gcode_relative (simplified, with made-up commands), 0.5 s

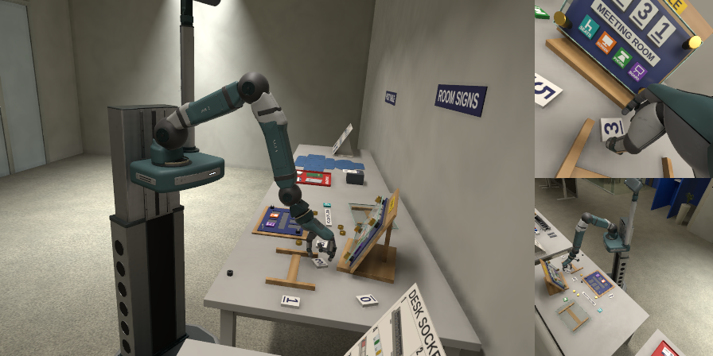R 573 209 35, -1 5 -100, 96 29 0, 33, tips 15 14 124, 15 80 125, 6 44 74. Base. Camera 1064 -755 606, -58 76 -28, 79 62 5

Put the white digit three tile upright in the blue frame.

G91 G1 X-1.9 Y2.3 Z-0.8 A-26.4 B-9.3 C37.2 S33.4
